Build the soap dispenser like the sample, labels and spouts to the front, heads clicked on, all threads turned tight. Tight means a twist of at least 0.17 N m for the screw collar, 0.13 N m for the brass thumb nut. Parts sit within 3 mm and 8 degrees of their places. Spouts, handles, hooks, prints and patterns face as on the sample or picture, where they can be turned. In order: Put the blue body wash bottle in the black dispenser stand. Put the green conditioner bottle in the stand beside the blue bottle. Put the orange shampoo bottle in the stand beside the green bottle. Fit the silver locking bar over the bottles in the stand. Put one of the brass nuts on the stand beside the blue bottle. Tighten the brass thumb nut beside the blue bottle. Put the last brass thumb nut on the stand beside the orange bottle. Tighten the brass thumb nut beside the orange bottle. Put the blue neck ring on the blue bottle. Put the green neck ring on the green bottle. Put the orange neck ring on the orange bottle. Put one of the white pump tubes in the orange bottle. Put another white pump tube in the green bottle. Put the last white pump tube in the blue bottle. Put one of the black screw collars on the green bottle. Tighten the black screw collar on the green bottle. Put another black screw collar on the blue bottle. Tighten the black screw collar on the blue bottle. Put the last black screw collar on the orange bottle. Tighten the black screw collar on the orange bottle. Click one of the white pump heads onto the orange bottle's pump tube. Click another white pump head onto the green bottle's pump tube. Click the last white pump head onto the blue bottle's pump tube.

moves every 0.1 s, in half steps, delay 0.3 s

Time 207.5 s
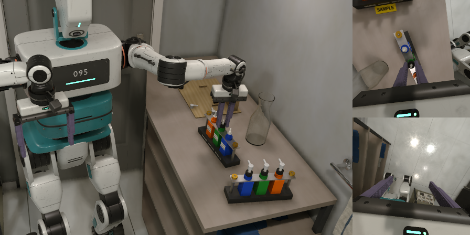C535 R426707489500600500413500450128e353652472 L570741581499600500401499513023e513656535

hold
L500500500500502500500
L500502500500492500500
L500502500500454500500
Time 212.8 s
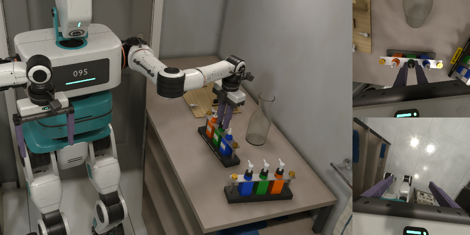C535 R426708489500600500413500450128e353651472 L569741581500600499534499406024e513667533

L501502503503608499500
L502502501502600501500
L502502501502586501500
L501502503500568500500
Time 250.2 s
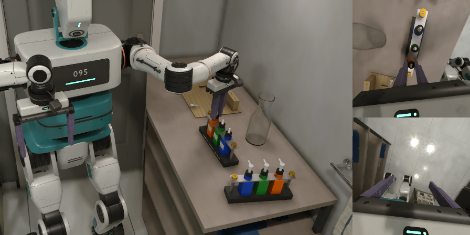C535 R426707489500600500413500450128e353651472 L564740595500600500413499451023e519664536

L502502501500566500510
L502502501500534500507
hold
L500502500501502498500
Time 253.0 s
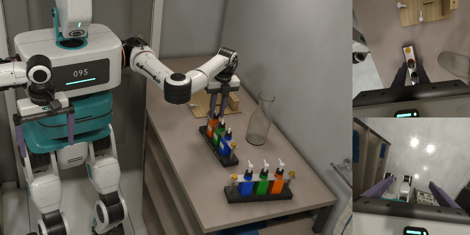C535 R426707489500600500413500450128e353651472 L564741595501600500587499549030e519675535

hold
hold
hold
hold
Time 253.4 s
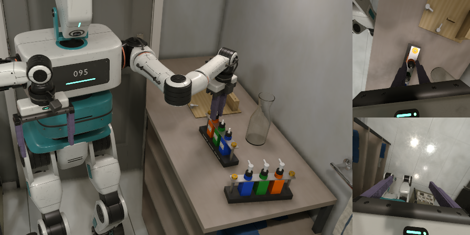C535 R426707489500600500413500450128e353651472 L564741595501600500568500573024e519676535

L500500500500500500494
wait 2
L500500500500550500500
L500500500500598500500
L500500500500612500500
L499500502500614500500
L499500502501616498500e499484502
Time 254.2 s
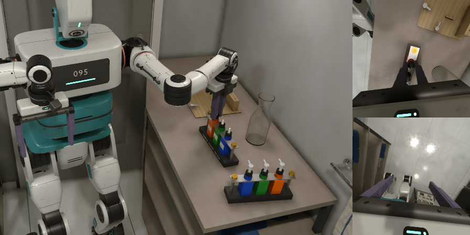C535 R426707489500600500413500450128e353651472 L564741595500600500590500544023e519675535

L500500500501614498500
L500500500503614499500
L502500501503616499500
L500500500500616500500
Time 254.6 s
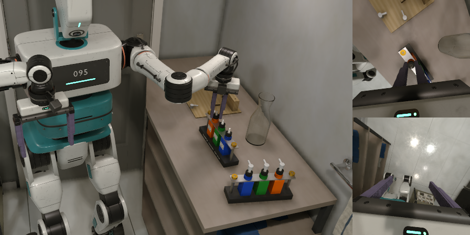C535 R426707489500600500413500450128e353651472 L564741595501600499595499469023e519672535

L500500500500614500500
L502500501501614498500
L502500501501616498500
L500500500501616498500
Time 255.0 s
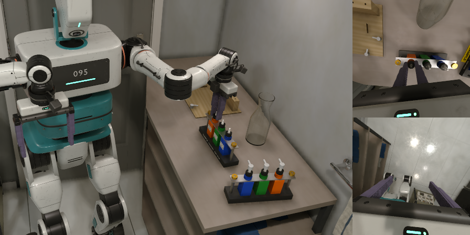C535 R426707489500600500413500450128e353651472 L564741595500600500536500407023e519670535

L500500500501614498500e497478503
L500500500501614498500
L502500501501614498500
L502500501500614500500
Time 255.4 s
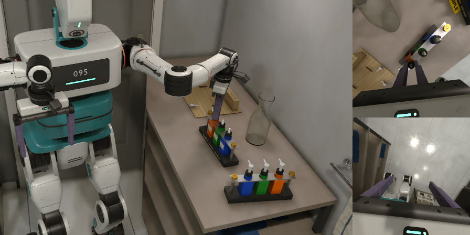C535 R426707489500600500413500450128e353651472 L564741595500600500442500419023e519666536

L500500500500612500500
L500500500501592498500
L500500500501564498510
L500500500500534500507
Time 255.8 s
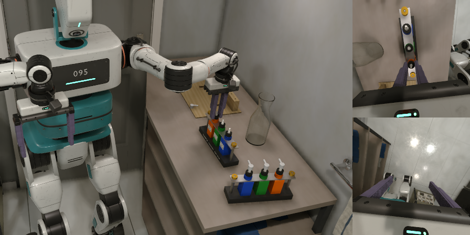C535 R426707489500600500413500450128e353651472 L564741595500600500400500492023e518662536

hold
hold
L500500500500492500500
L500500500500454500500
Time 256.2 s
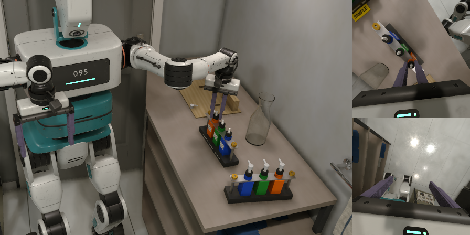C535 R426707489500600500413500450128e353651472 L564741595500600500403500523032e518661537

L500500500500412500500
L500500500498394499500
L500500500498392499500
L500500500500390500500
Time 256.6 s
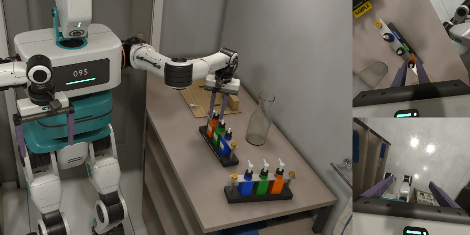C535 R426707489500600500413500450128e353651472 L564741595500600500401500488030e518663536

L500500500500390500500
L500500500500392500500
L500500500500392500500
L500500500500390500500
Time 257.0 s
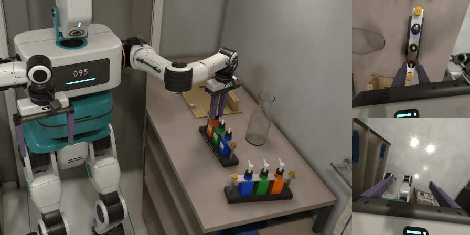C535 R426707489500600500413500450128e353651472 L564741595500600500443500418030e518666535

L500500500500390500500
L500500500498392499500
L500500500498392499500
L500500500499390502500
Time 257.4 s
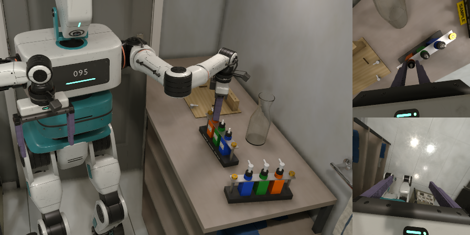C535 R426707489500600500413500450128e353651472 L564741595500600500523500403030e519670535

L500500500499390502500
L500500500500392500500
L500500500500392500500
L500500500500392500500
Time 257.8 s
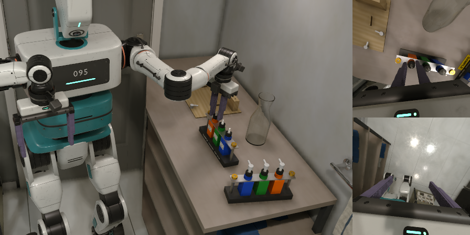C535 R426707489500600500413500450128e353651472 L564741595500600500582500443030e519672535

L502500501500390500500
L500500500499390502500
L500502500499392502500
L500502500500392500500
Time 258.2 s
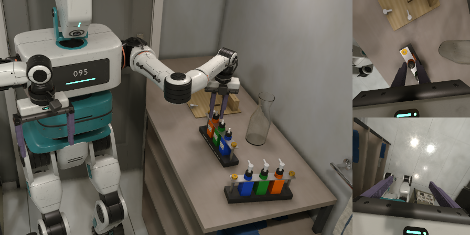C535 R426707489500600500413500450128e353651472 L564741595501600500595499533030e519675535

L500500500500390500500
L500498500498390499500
L500500500498396499500
L500500500500414500500
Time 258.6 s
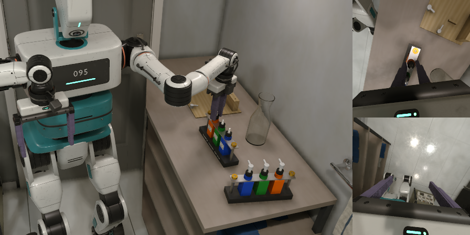C535 R426707489500600500413500450128e353651472 L564741595500600500539500592030e519677535

L500500500500438500489
L500500500500468500500
hold
hold
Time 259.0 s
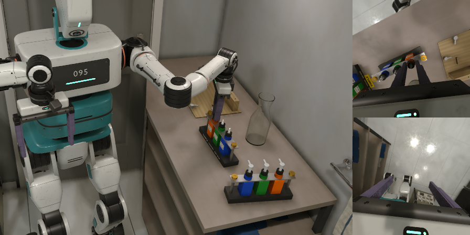C535 R426707489500600500413500450128e353651472 L564741595501600500479500598030e519678534

hold
hold
L500500500500546500494
L500500500500594500500
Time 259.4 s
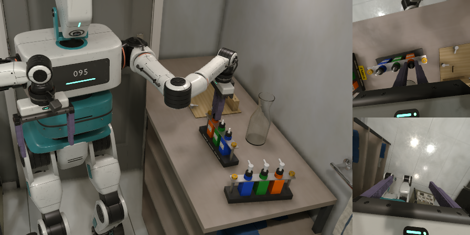C535 R426707489500600500413500450128e353651472 L564741595501600500471500596024e519678534

L500500500500610500500e498484499
L500500500500612500500
L500500500500612500500
L500500500500610500500
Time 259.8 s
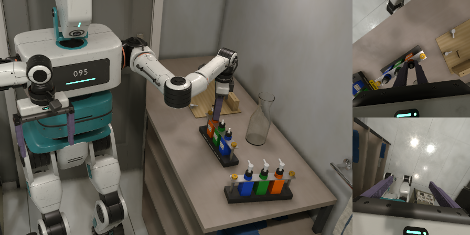C535 R426708489500600500413500450128e353652473 L564741595501600500537500593023e519676535

L500500500500610500500
L500500500500612500500
L500500500501612498500
L500500500501610498500
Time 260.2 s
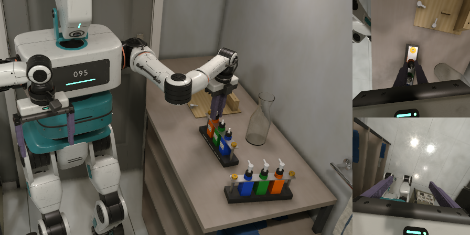C535 R426707489500600500413500450128e353652473 L564741595500600499594500533023e519674535

L500500500503610499500
L500502500503612499500
L500500500500612500500
L501500503500612500500
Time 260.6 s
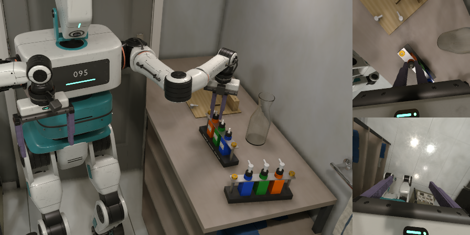C535 R426707489500600500413500450128e353652473 L564741595500600500587500451023e519672535

L502502501501614498500
L500502500501612498500
L498502499500602500500
L500502500500586500504
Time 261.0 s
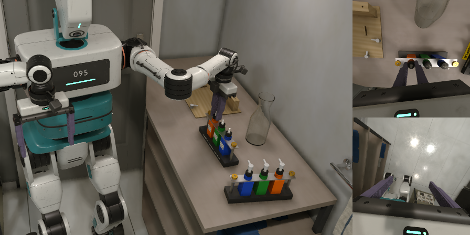C535 R426707489500600500413500450128e353652473 L564741595501600500522500403025e519670535

L500502500500570500500
L500502500500554500500
L500502500500530500500
hold
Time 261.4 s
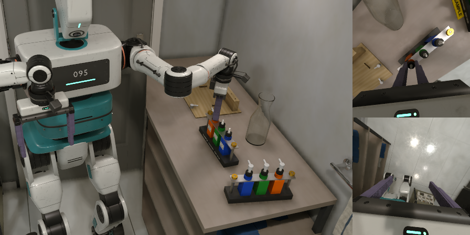C535 R426707489500600500413500450128e353652473 L564742595501600500465500406025e519668535

hold
hold
hold
L499500502500502500510
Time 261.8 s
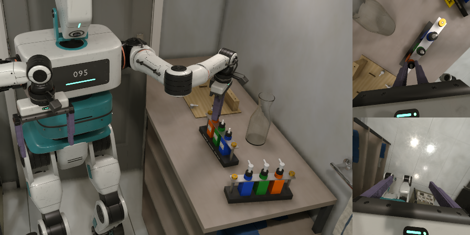C535 R426707489500600500413500450128e353652473 L564742595501600500458500409024e519668535

L499500502500502500509
L500500500
hold
L501492498
L500480500
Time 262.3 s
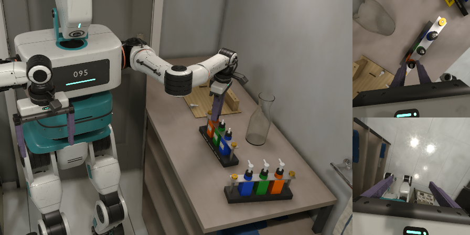C535 R426707489500600500413500450128e353652473 L564742595501600500457500410034e519668536

L502458507500498500500
L505432516500492500500
L509436541500476500495
L515466575500460500500
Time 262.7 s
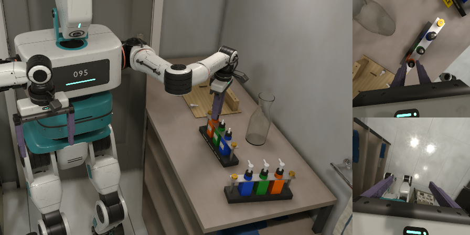C535 R426707489500600500413500450128e353652473 L564735596501600500458500409033e519665536

L521498594500450500500
L524518599500446500500
L521526600502446501500
L521528600502446501500
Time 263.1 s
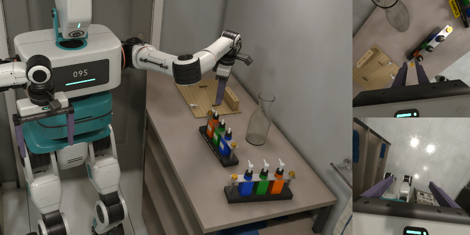C535 R426707489500600500413500450128e353652473 L567728610501600499484500401028e529661545

L522528598500446500500
L522528598501448498500
L522526598501448498500
L522526598501446498500
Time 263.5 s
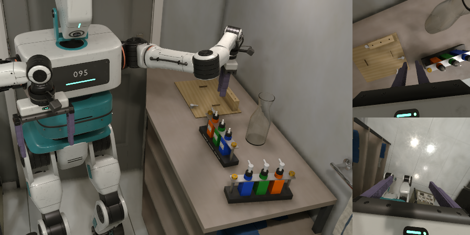C535 R426707489500600500413500450128e353652473 L572734632500600499526500403028e545664563

L524528599503446499500
L524528599502448501500
L522526596500448500500
L522528596501446498500
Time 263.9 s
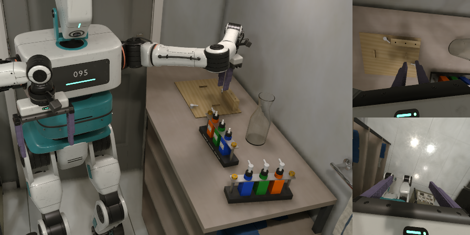C535 R426707489500600500413500450128e353652473 L577741657500600500566500425028e554668583

L523530594503448499500
L522536590503452499500
L517540569501462498500
L509542537501480498500
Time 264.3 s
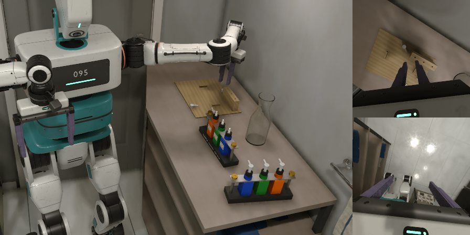C535 R426707489500600500413500450128e353652473 L582748678499600499590500457028e557673606

L506536513503492499500
L504524501
L502514501
L500506500501502498500
